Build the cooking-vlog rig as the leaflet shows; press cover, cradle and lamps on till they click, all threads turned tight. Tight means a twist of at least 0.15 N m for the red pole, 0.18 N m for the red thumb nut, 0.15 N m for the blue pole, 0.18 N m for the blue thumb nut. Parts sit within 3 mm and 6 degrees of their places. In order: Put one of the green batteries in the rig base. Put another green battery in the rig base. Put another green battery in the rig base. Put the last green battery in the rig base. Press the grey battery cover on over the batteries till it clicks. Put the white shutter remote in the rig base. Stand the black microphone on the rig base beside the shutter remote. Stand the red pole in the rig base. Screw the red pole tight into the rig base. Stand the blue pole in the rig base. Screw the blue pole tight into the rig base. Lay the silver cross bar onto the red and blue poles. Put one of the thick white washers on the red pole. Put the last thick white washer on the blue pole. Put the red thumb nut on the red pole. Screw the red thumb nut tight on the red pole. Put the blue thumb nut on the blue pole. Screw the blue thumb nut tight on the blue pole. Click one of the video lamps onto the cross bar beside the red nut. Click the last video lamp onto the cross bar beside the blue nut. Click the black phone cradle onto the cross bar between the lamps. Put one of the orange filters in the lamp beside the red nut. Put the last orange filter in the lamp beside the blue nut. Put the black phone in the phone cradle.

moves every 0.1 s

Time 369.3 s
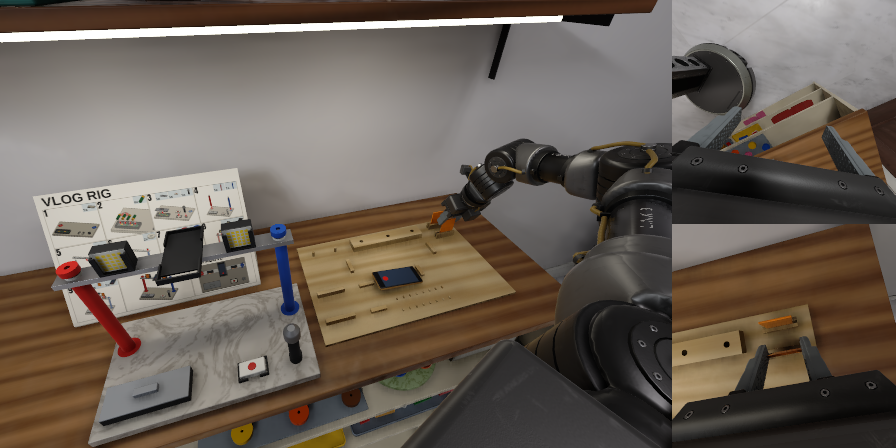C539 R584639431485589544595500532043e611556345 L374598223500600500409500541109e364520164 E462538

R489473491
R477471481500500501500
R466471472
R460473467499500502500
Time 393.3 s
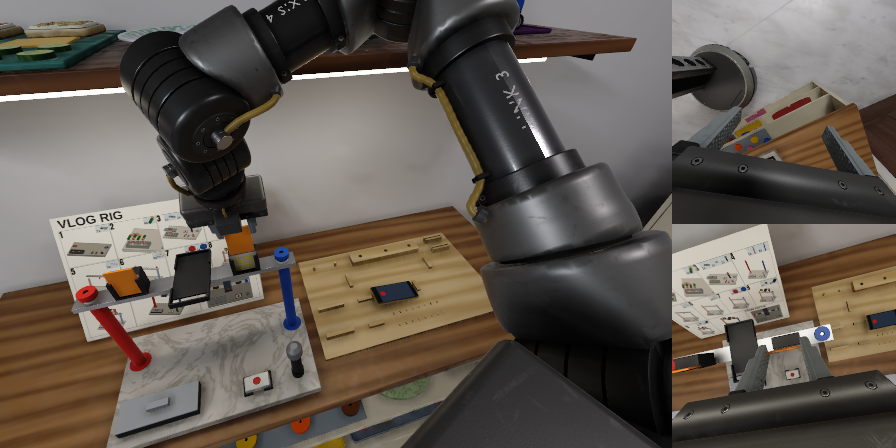C539 R458584352486588544595501530043e518495339 L374598223500600500409500541109e364521164 E462538

hold
R500500500
R500500501
hold
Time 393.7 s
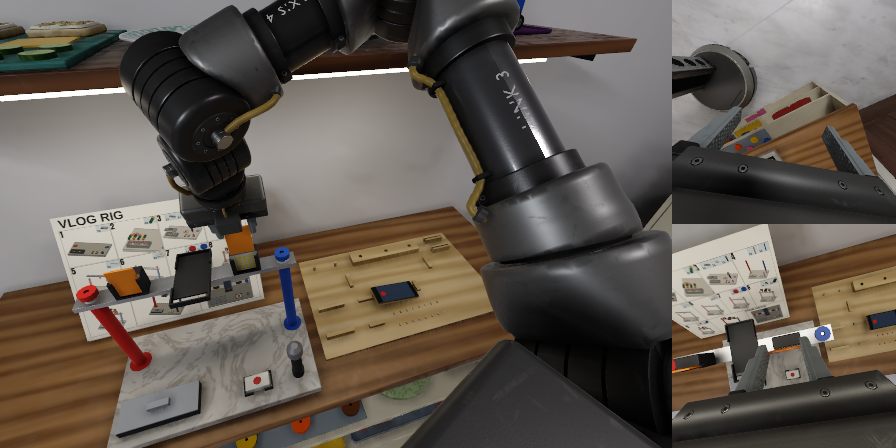C539 R458584352486588544595501530043e518495339 L374598223500600500409500541109e364521164 E462538

hold
hold
R500500499500500499500
R500502499
R500503498499500499500
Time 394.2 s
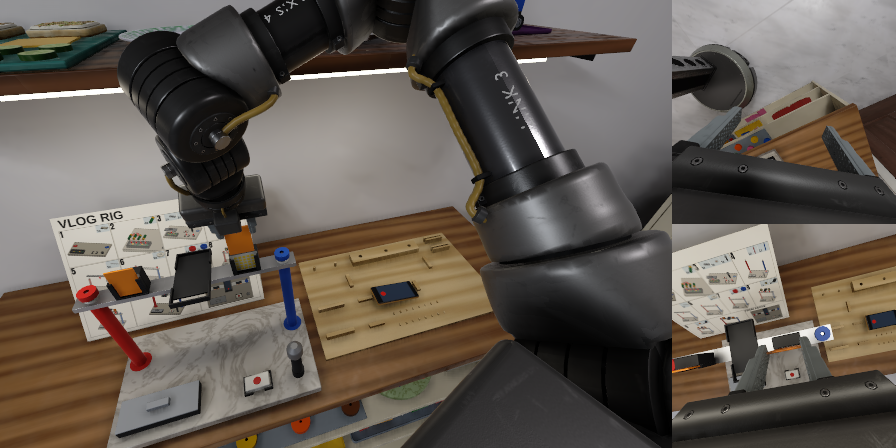C539 R457584352486589544595500530043e518495339 L374598223500600500409500541109e364521164 E462538

R501504499499500499500
R500503499
R500503501
R499503502
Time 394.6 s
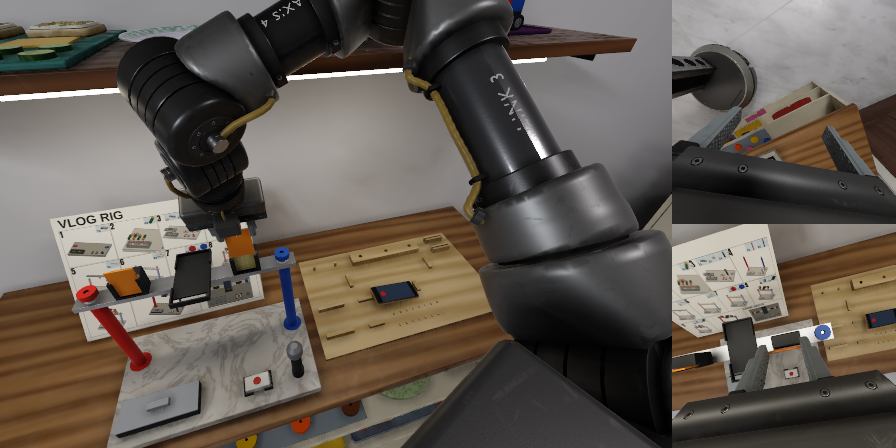C539 R457586351487589544595499530043e517496339 L374598223500600500409500541109e364521164 E462538

R500505502
R500506501
R501506499
R501506499
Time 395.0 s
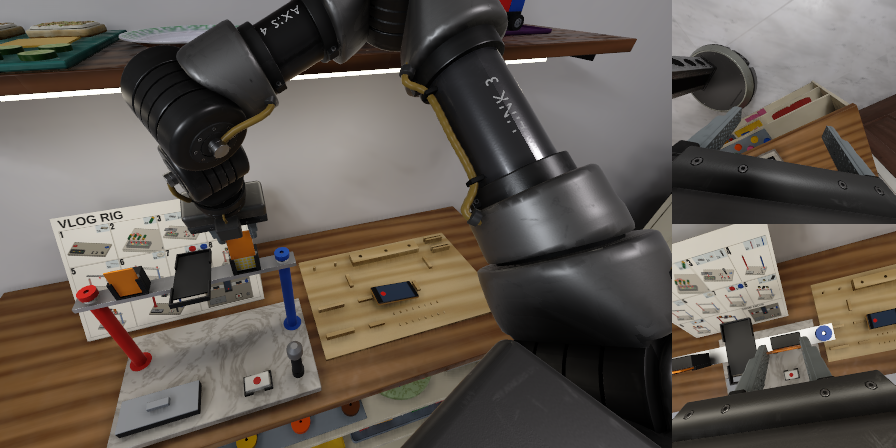C539 R457588352487589544596499530043e516497340 L374598223500600500409500541109e364521164 E462538

R500507499
R500508499
R500509500
R500510500
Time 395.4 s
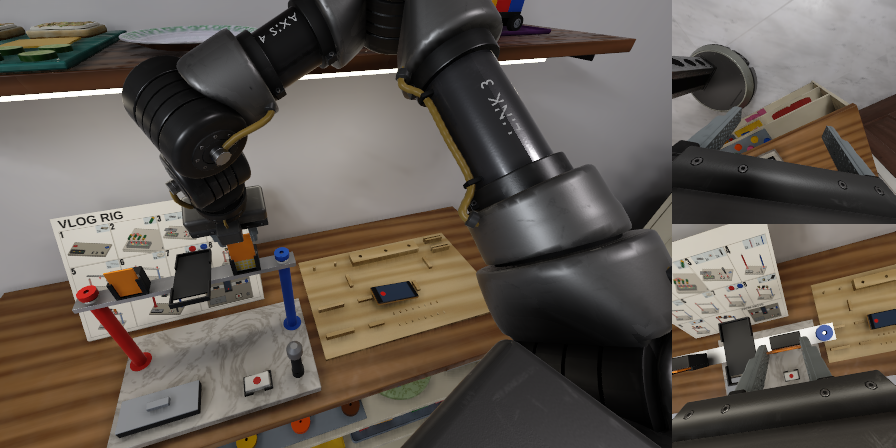C539 R457589352487589545596499530043e515498341 L374598223500600500409500541109e364521164 E462538

R500511500
R500511500
R500511500
R500511500
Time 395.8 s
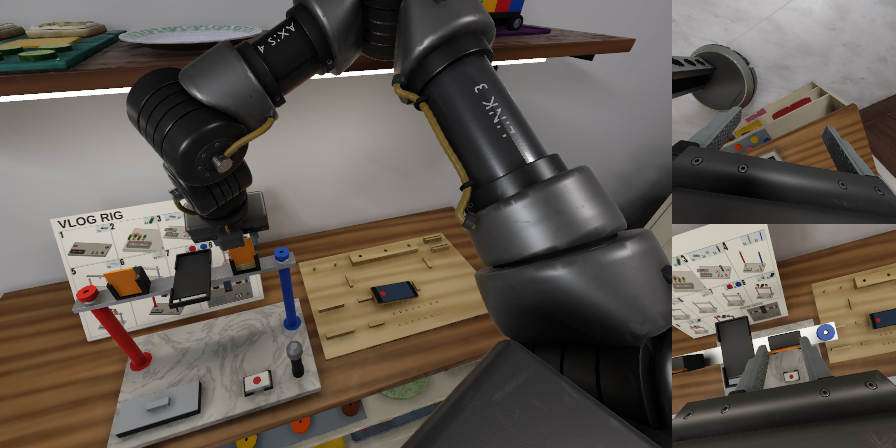C539 R457592352487589544596499530043e514499341 L374598223500600500409500541109e364521164 E462538

R500510500
R500510500
R500511500
R500511500
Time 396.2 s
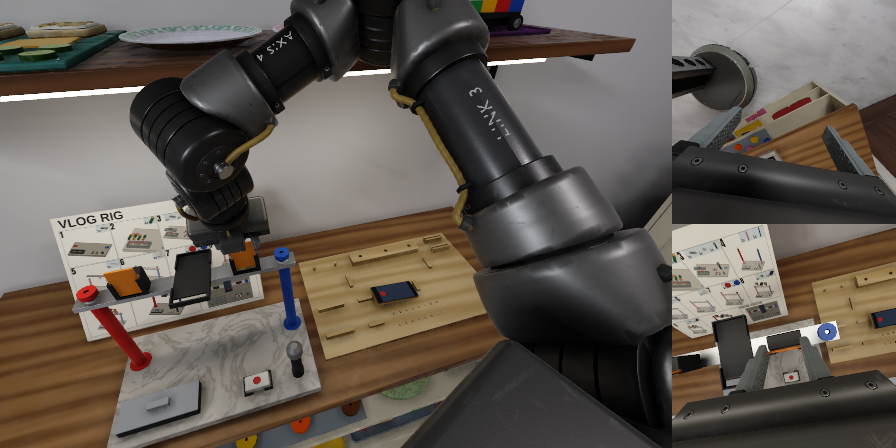C539 R457594352487589544596499530043e513501342 L374598223500600500409500541109e364521164 E462538

R500511501
R500511501
hold
hold
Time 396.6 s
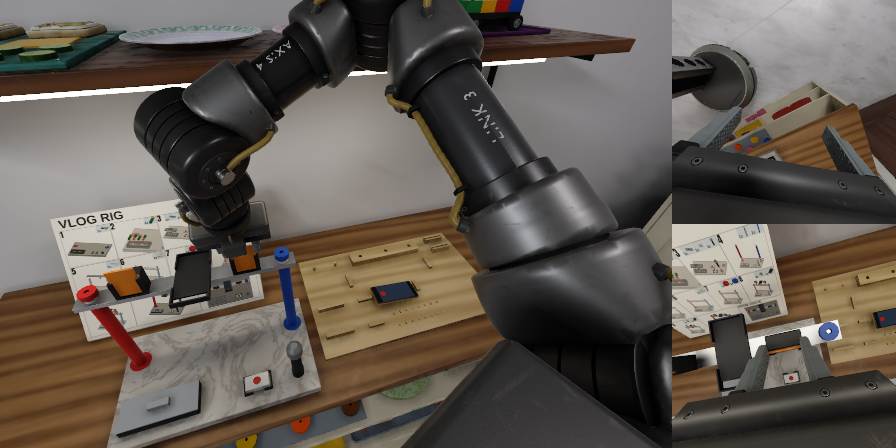C539 R457596352487589544596499530043e513502343 L374598223500600500409500541109e364521164 E462538

hold
R500503500
R500501500499500499510
R500500500499500499506
R500499500
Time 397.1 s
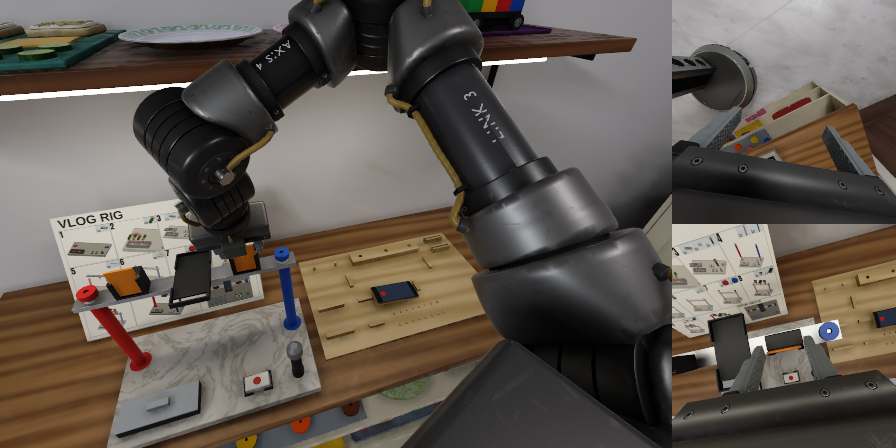C539 R457596352487589544595499530053e513502342 L374598223500600500409500541109e364521164 E462538

hold
hold
hold
hold
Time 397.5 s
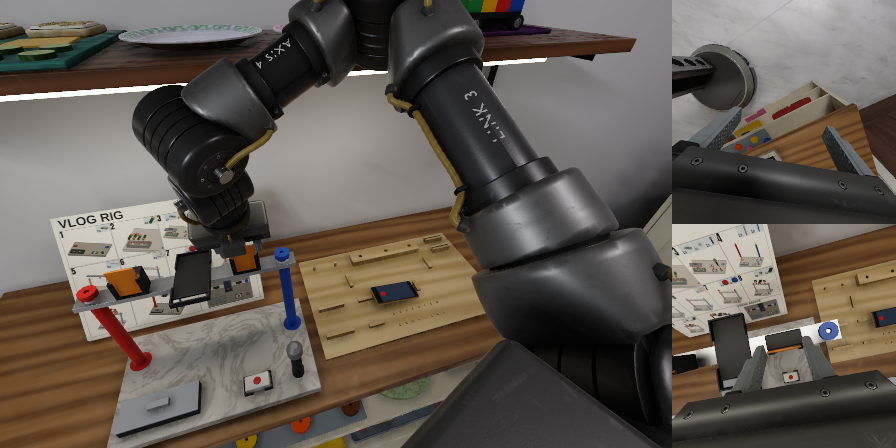C539 R457596352488589544596499530049e513502342 L374598223500600500409500541109e364521164 E462538

hold
hold
hold
R501500500
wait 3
R502492495
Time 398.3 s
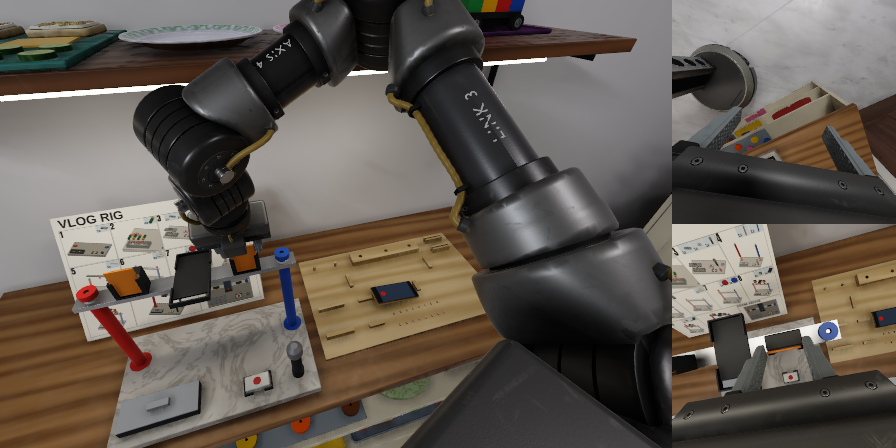C539 R458596352488589544596499530049e513502342 L374598223500600500409500541109e364521164 E462538

R505484492500500501500e507485492
R516479492499501502500
R529480496498502502500
R544485503497502503500
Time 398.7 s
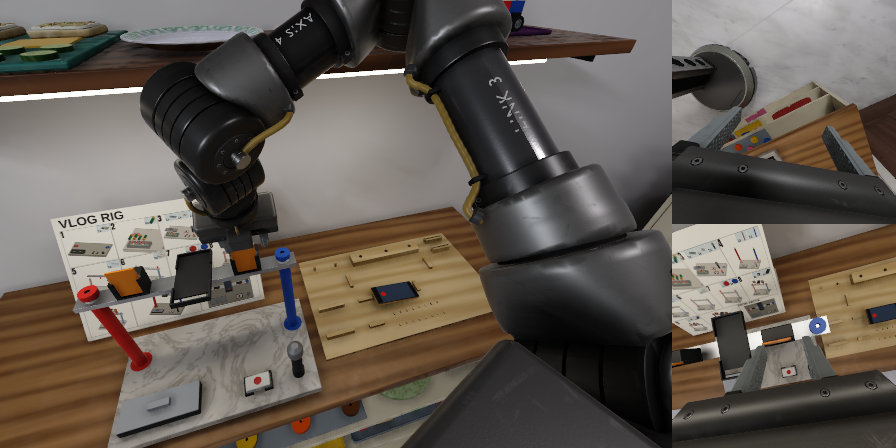C539 R463589349486589543596501529049e520496342 L374598223500600500409500541109e364521164 E462538

R551492509496504504523
R553504513493511506500
R550515515490520508500e557516520
R546525517488526509500e553524521
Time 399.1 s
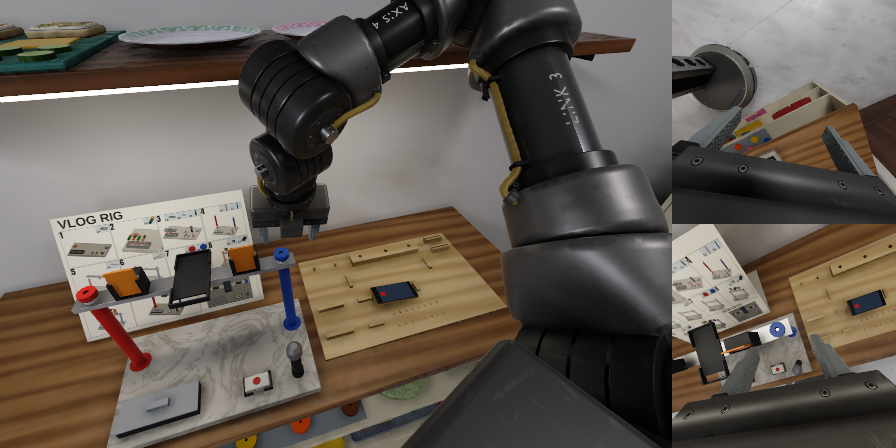C539 R482589353485591537598510515072e542498348 L374598223500600500409500541109e364521164 E462538

R544531518488528508500
R543534519488528508500
R543535519488529507500
R542535519488530507500
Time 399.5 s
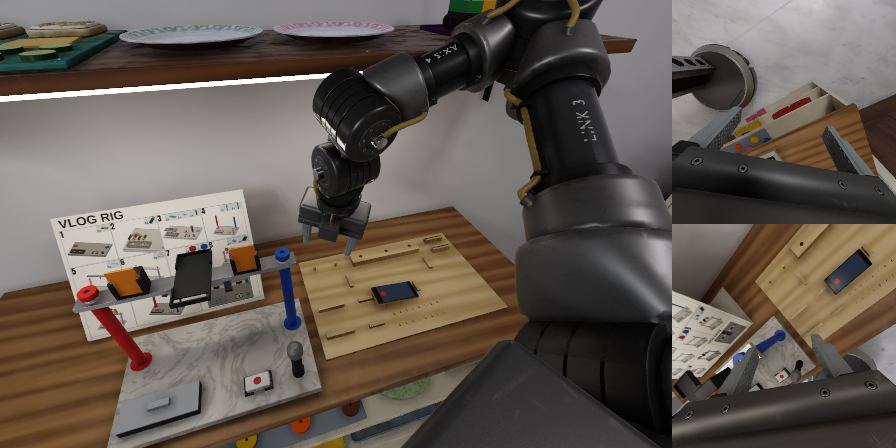C539 R499602361486595528595520476072e562511356 L374598223500600500409500541109e364521164 E462538

R541535518488529506500
R538537518489527505500e544544506
R536539518490524504500
R533541517491521503500e533542501
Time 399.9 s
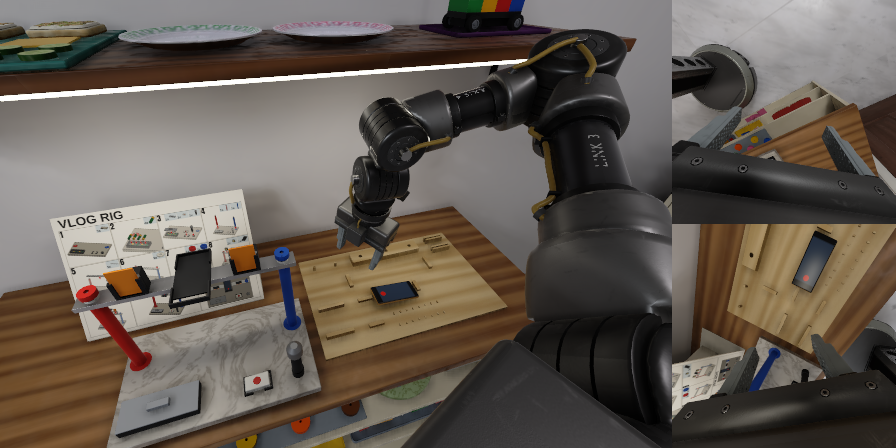C539 R513616368488598517578520441072e579527359 L374598223500600500409500541109e364521164 E462538

R531542517491519502500e529541500
R530544516492518501500e525540499
R530545516492517501500e522537497
R529546516492517501500e519535496
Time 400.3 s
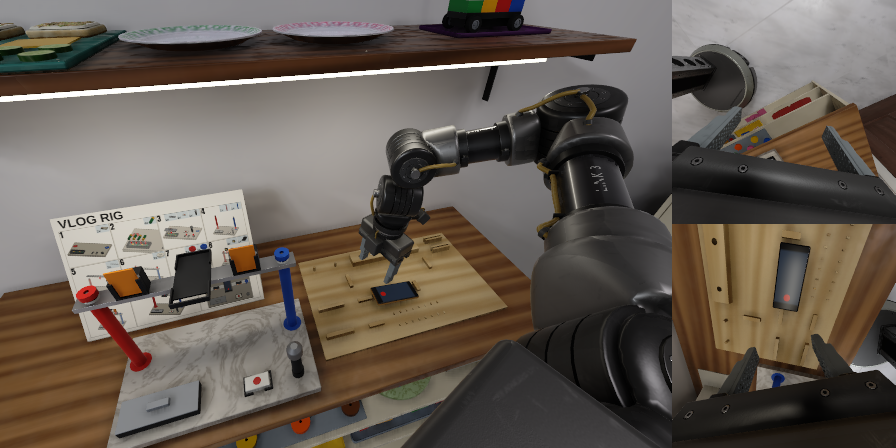C539 R525633374489599508561513422072e588542358 L374598223500600500409500541109e364521164 E462538

R528545517492518501500e516533496
R529546516492518500500e508526498
R528544516493517500500
R524538514494515500500
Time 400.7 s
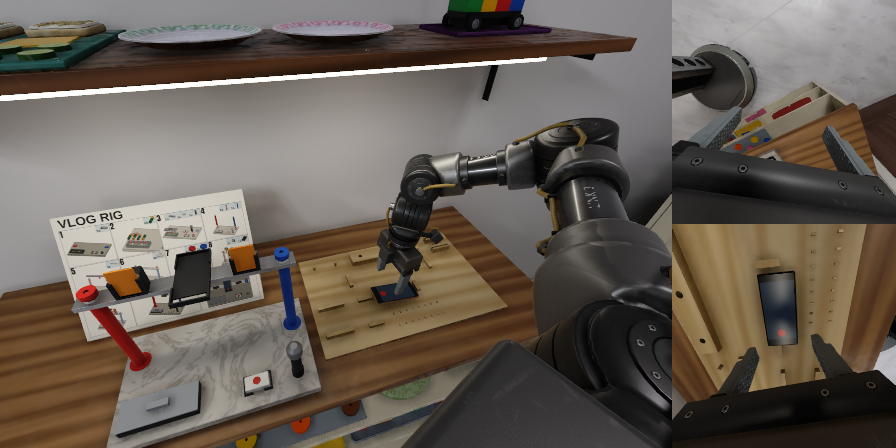C539 R536650381490599500541504409072e592553357 L374598223500600500409500541109e364521164 E462538

R519530511495512500500
R511517506497507500500
hold
hold
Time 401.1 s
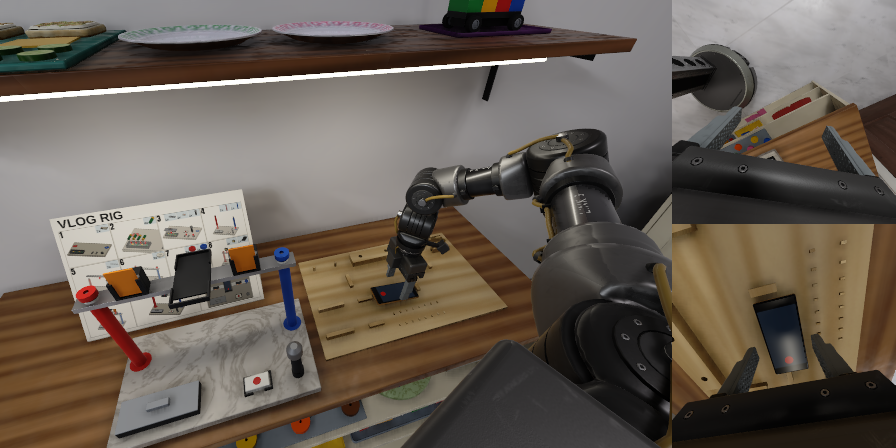C539 R541658383489599496530500405072e592556357 L374598223500600500409500541109e364521164 E462538

hold
hold
hold
R499509500
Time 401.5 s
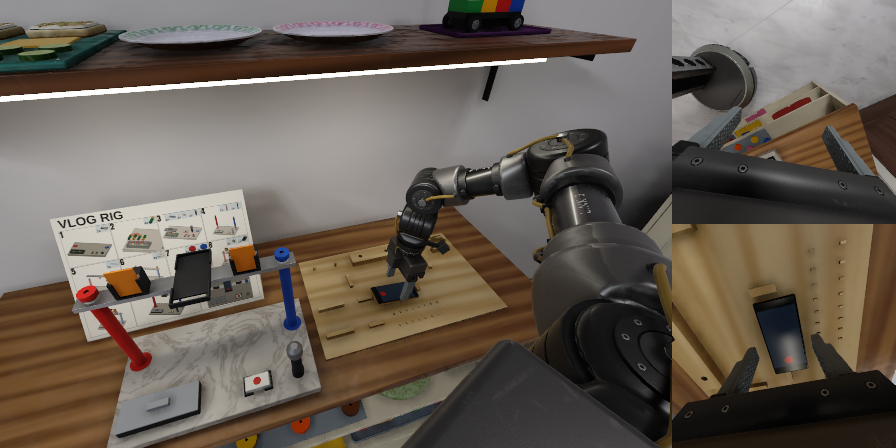C539 R541658384489599496530500405072e592556358 L374598223500600500409500541109e364521164 E462538

R498517500
R498520499
R498515500
R499508500
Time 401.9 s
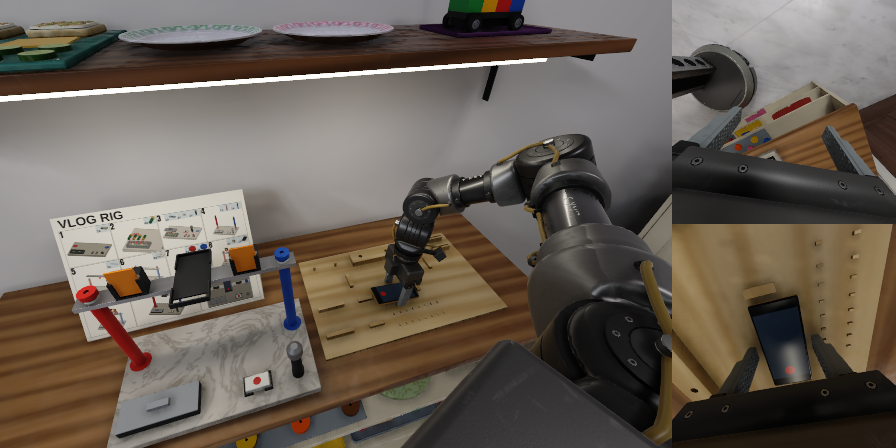C539 R540664383489599496530500405072e590559359 L374598223500600500409500541109e364521164 E462538

hold
hold
R500500500500500500481
R500500500
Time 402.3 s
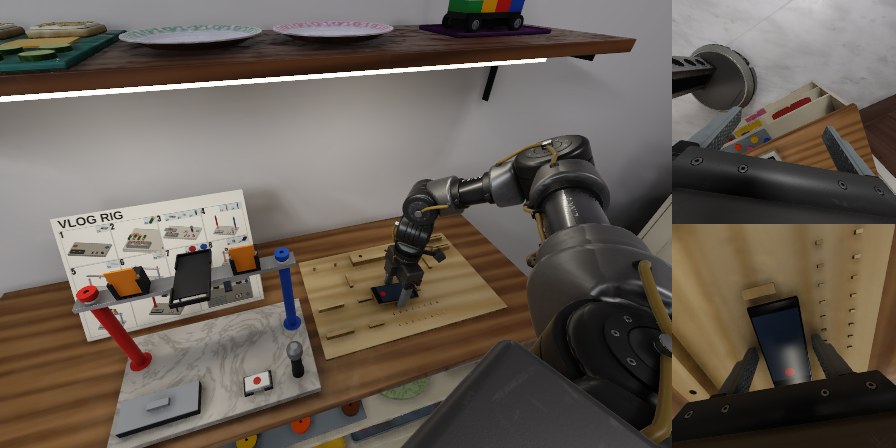C539 R540665383490599496530500405068e589560359 L374598223500600500409500541109e364521164 E462538

hold
hold
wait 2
R500490500500500500494
R498480498500499500500
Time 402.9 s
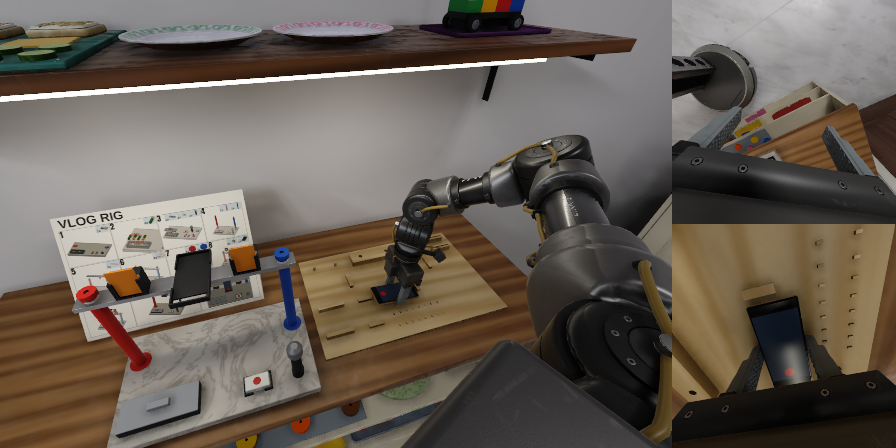C539 R540665383490599496531500405057e589559359 L374598223500600500409500541109e364521164 E462538

R488467491501495500500
R478460482502490500500e501481500
R470454477502487500500e495478502
R469454475502485500500
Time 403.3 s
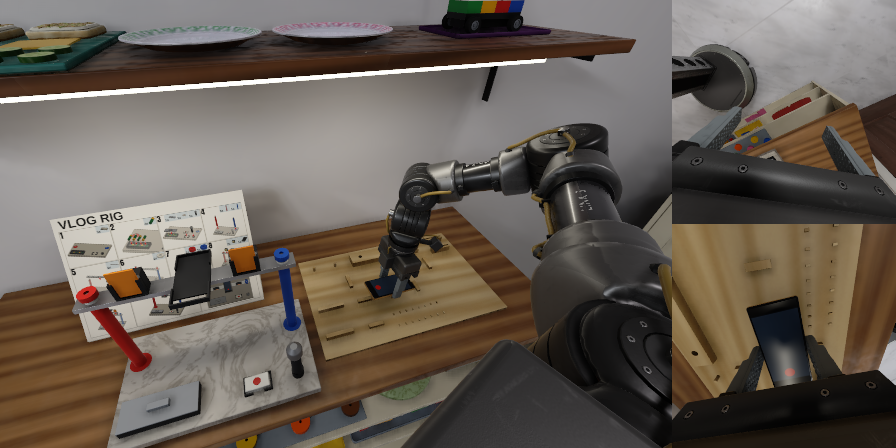C539 R535653379490599498538502408057e590553358 L374598223500600500409500541109e364521164 E462538

R468454474501485500500
R468454474502485500500
R469454475502486499500
R469454475502485499500
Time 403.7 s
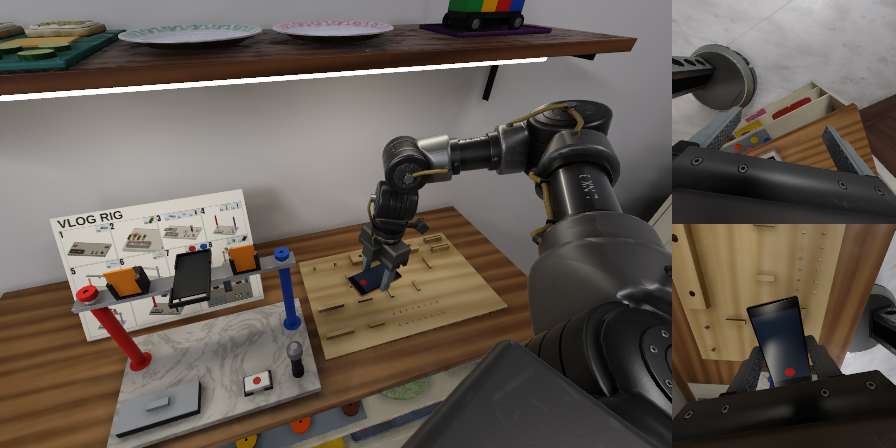C539 R522633368490600499557505418057e585545360 L374598223500600500409500541109e364521164 E462538

R468454474501485499500e473467505
R467454474501485500500e470459502
R468454474502485500500e469458500
R468453475502485500500e468455496
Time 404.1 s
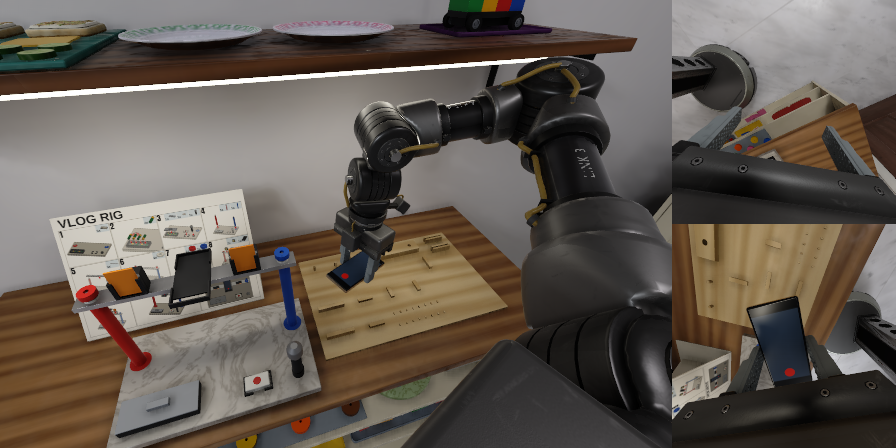C539 R510615359491600500572506431057e575531361 L374598223500600500409500541109e364521164 E462538

R468455475502485499500e466455493
R466456476501486499500e464457491
R460458478501488499500e461462491
R456461480501491500500e458467490
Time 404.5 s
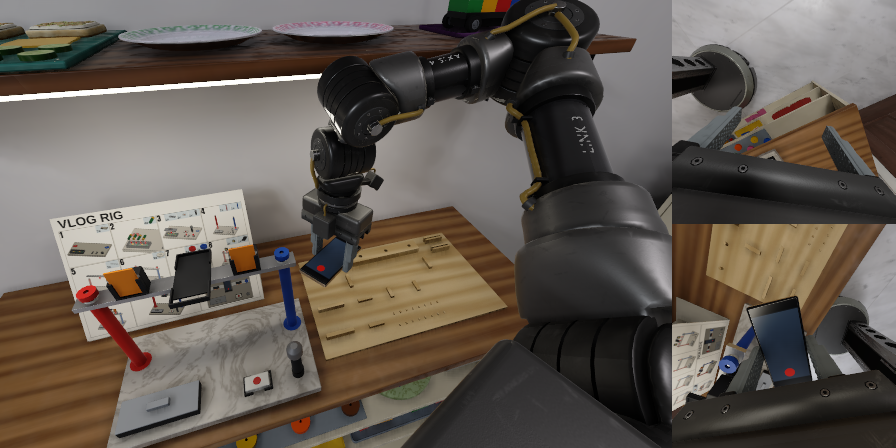C539 R497599350492600501584507446057e561515358 L374598223500600500409500541109e364521164 E462538

R452466484501494500500e454472489
R450470486501497500500e453475487
R447472488501499500500e450480487
R446473489502499501500e450485486
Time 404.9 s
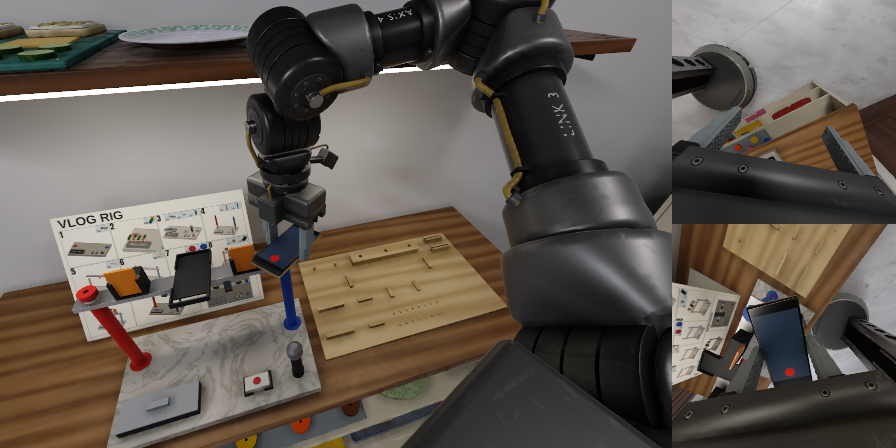C539 R478587344493600501587507450057e543505353 L374598223500600500409500541109e364521164 E462538

R445475490
R445480491501497500500
R447492495501491499500
R450506499501482498500
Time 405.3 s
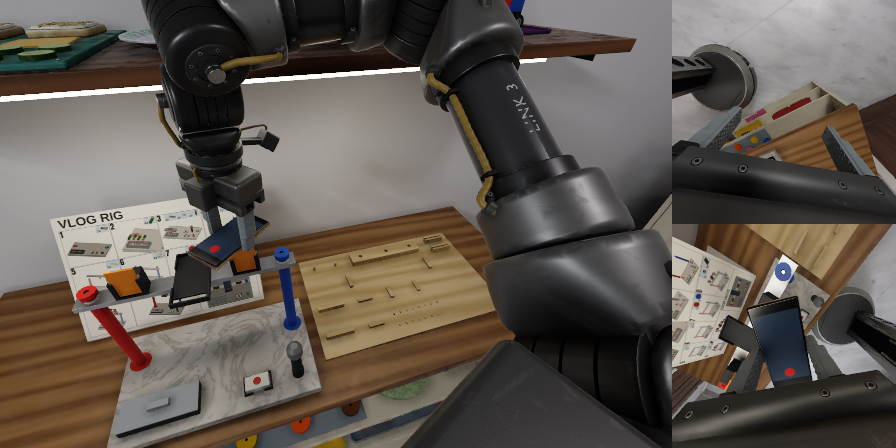C539 R457579340493600503589507455057e523501346 L374598223500600500409500541109e364521164 E462538

R456524505501472497500
R461536510501465497500
R467545514500462497500e458523491
R469547515500462497500e459525490
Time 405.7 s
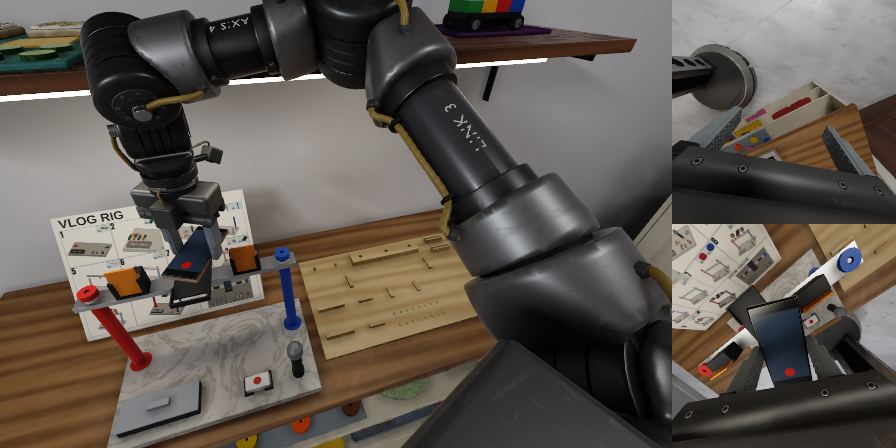C539 R442591343497600501600503495057e505508342 L374598223500600500409500541109e364521164 E462538

R474541513500468497500e465523490
R480533510500474498500e471521492
R489520507500485499500e484513495
hold
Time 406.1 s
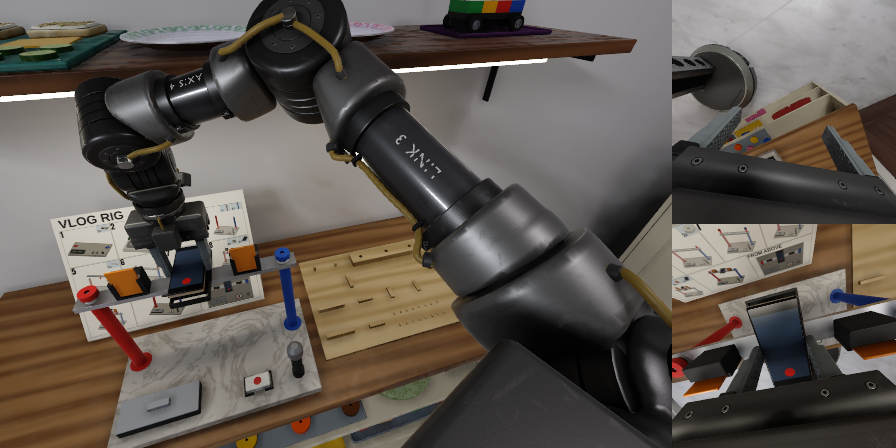C539 R434603346500600500596500528057e493516338 L374598223500600500409500541109e364521164 E462538

hold
hold
hold
R500501499
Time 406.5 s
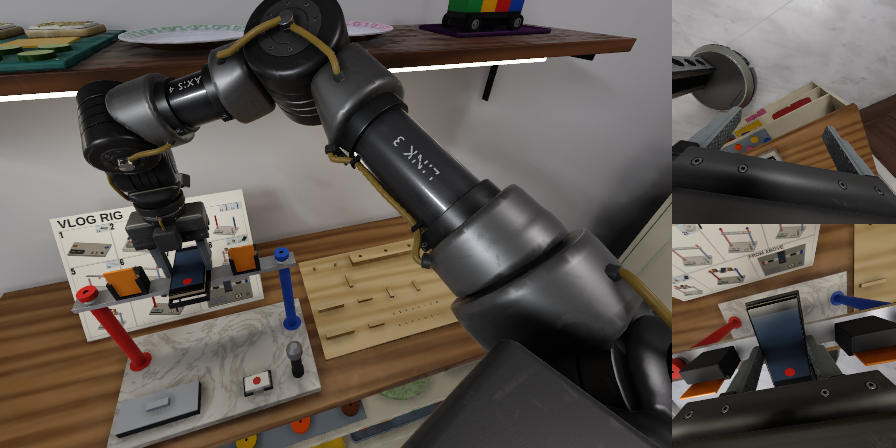C539 R433604347500600500595500530057e493516338 L374598223500600500409500541109e364521164 E462538

R500503499
R501504499
R501504500
R501504500
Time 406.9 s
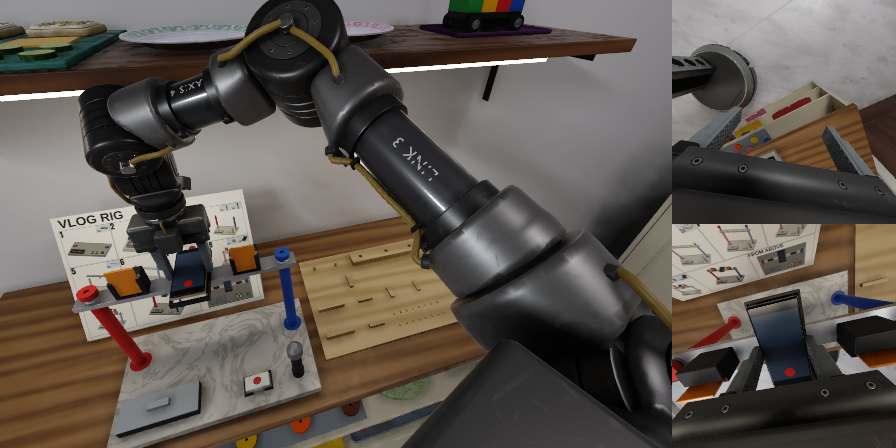C539 R433606346500600500595500530057e493516338 L374598223500600500409500541109e364521164 E462538

R500505500
R500505500
R500506500
R500500500500500500500
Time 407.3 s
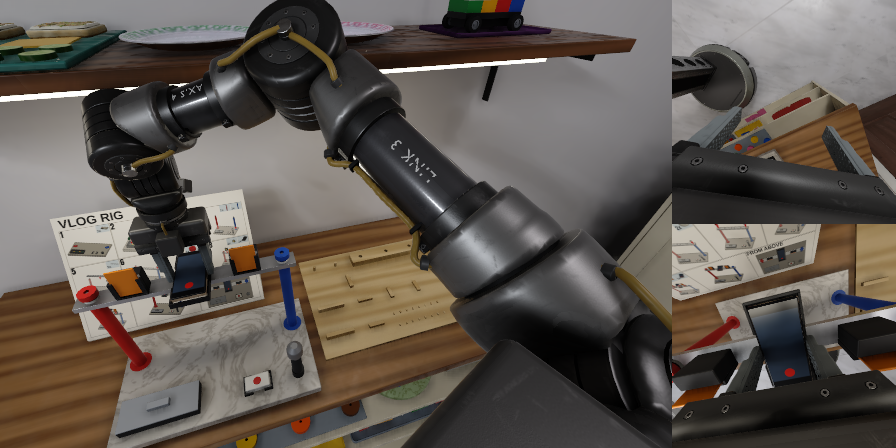C539 R433607347501600499595500530058e493517339 L374598223500600500409500541109e364521164 E462538

R500498500
hold
hold
hold
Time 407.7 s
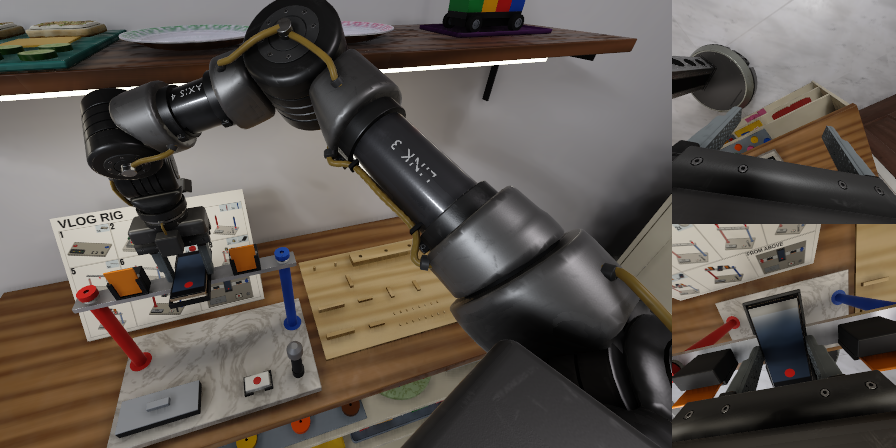C539 R433607346501600499595500530057e493517339 L374598223500600500409500541109e364521164 E462538

hold
R500495501503500502500
R500491501505500502500
R500491501504500502500
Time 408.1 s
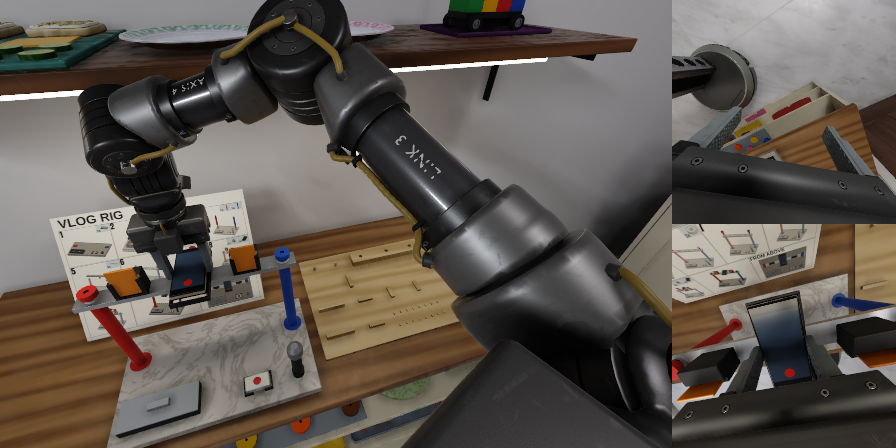C539 R433605347499600503595500530057e494516339 L374598223500600500409500541109e364521164 E462538

hold
hold
hold
hold
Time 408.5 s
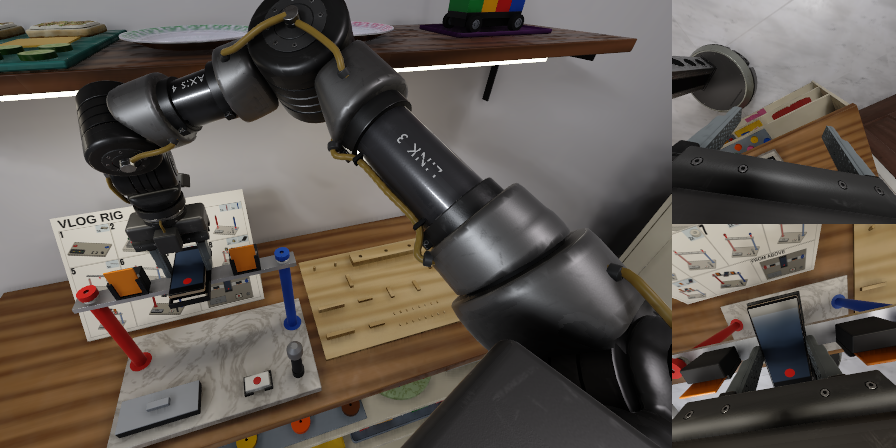C539 R433604347498600504595500530057e494515338 L374598223500600500409500541109e364521164 E462538

R500502499
R500503499
R500505499
R500505500
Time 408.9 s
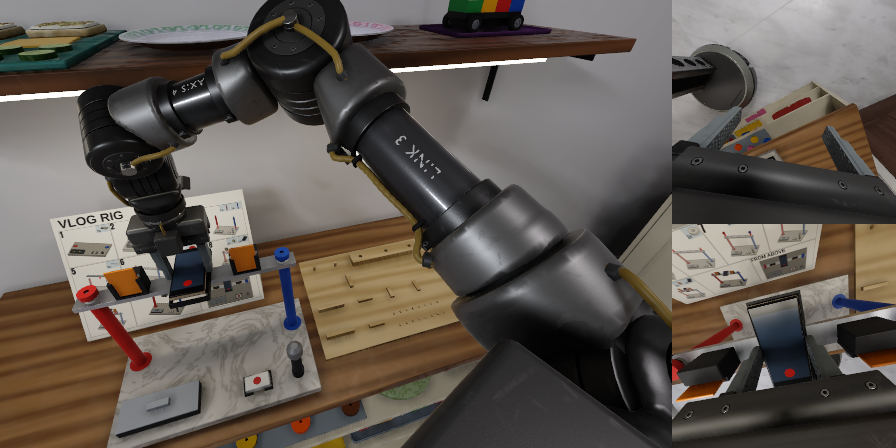C539 R433606347498600504595500530057e494516339 L374598223500600500409500541109e364521164 E462538

R501506500
R501505500
R501505500
R500500500500500500500
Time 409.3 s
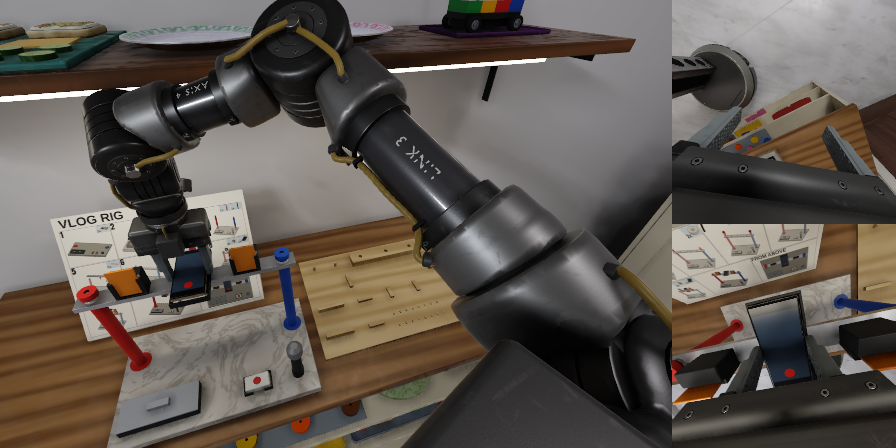C539 R433606347497600504595502530057e494517340 L374598223500600500409500541109e364521164 E462538

R501500500500500499500
hold
R500499500
hold
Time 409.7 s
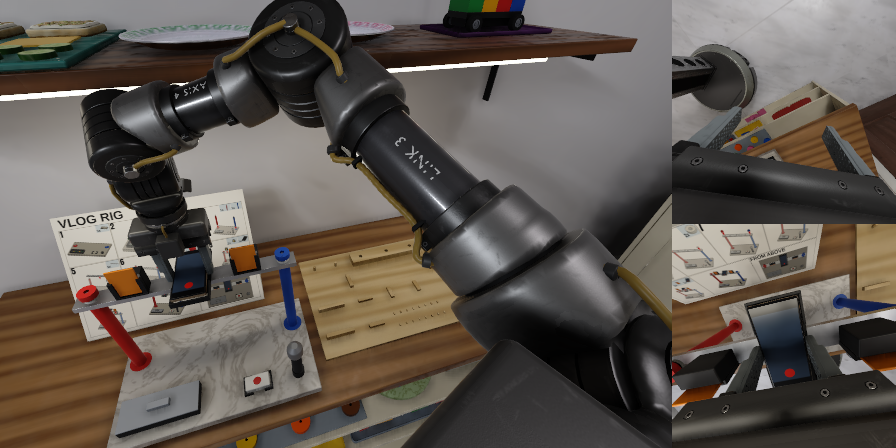C539 R433607347498600503595501530057e494516339 L374598223500600500409500541109e364521164 E462538

hold
hold
hold
R501499500500500499500
hold
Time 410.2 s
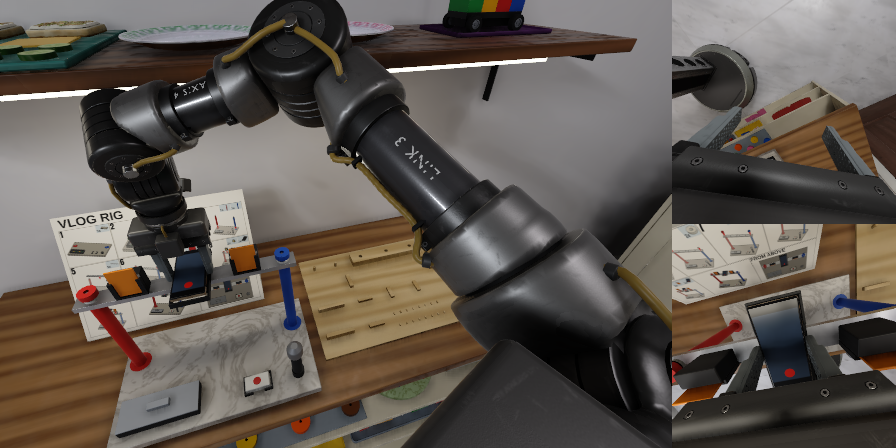C539 R433606347498600504595500530057e494516339 L374598223500600500409500541109e364521164 E462538

R501500500
R500502500
R500503500
R500503500
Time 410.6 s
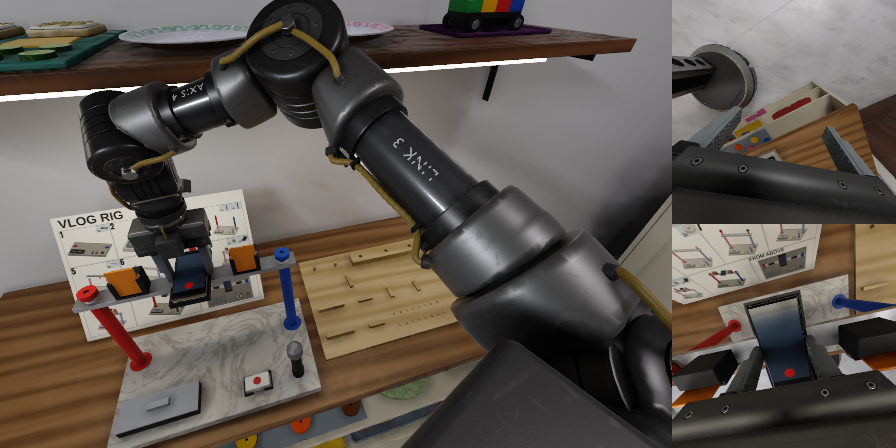C539 R433607347499600504595500530057e493517339 L374598223500600500409500541109e364521164 E462538

R501503500
R501503500
hold
R500500500
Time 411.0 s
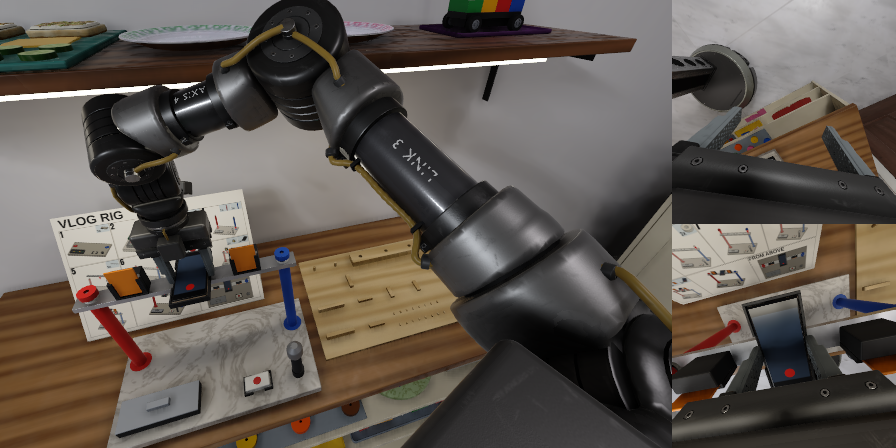C539 R433608347499600504595500530057e493517339 L374598223500600500409500541109e364521164 E462538

hold
hold
R500500500500500500510
R500500500500500500506
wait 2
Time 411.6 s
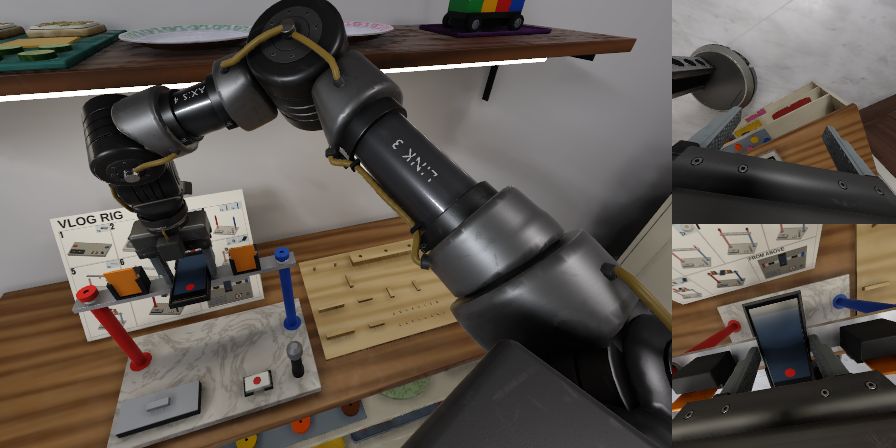C539 R433608347499600503595500530063e493517339 L374598223500600500409500541109e364521164 E462538

hold
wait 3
R501491500
R503483498
R513479490500500499500
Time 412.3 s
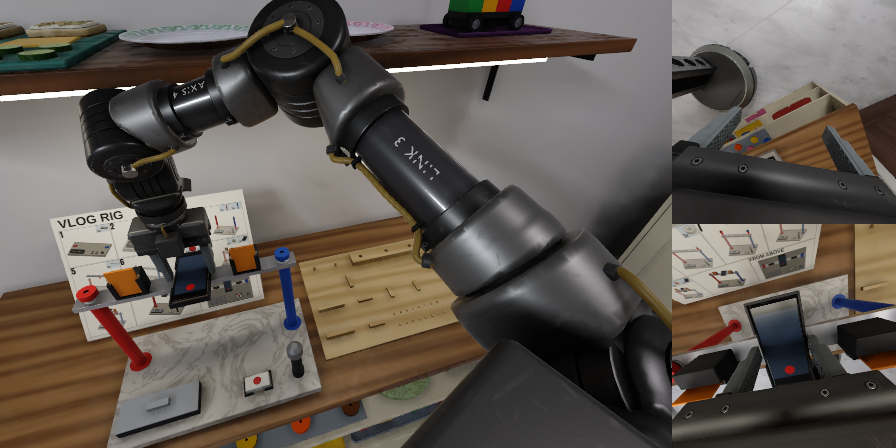C539 R433605347499600504595500530063e494516339 L374598223500600500409500541109e364521164 E462538

R527481481
R538484475499500499500
R543486473
R545488473e536483511
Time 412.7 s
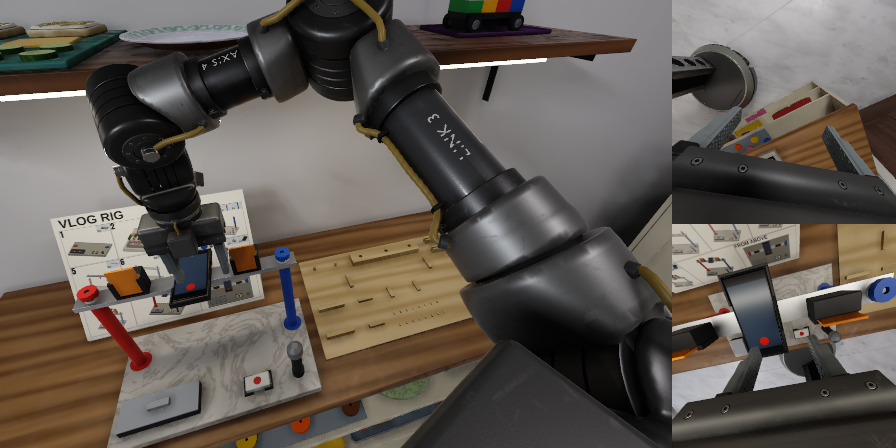C539 R445599338500600503595499530063e505509343 L374598223500600500409500541109e364521164 E462538

R546489473499500500500e537484510
R546490474498500500500e537486509
R548491475
R549492477498500499500
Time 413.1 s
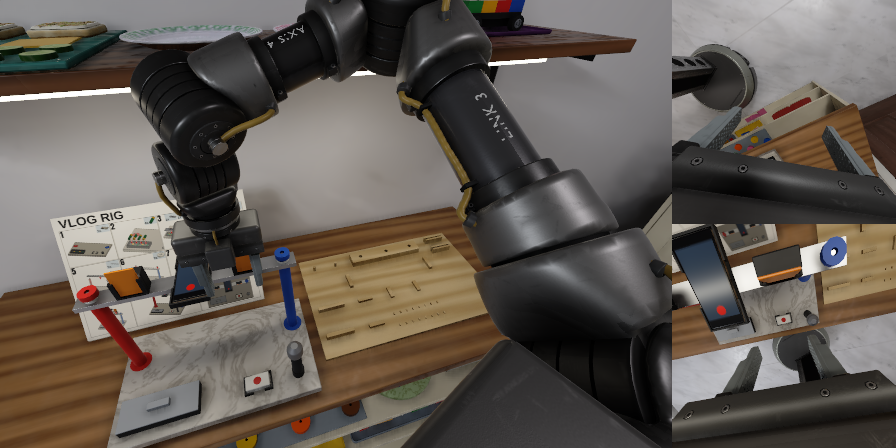C539 R461595330499600502595500530063e519504346 L374598223500600500409500541109e364521164 E462538

R548493480
R540495484
R530496488499500499500
R516498493
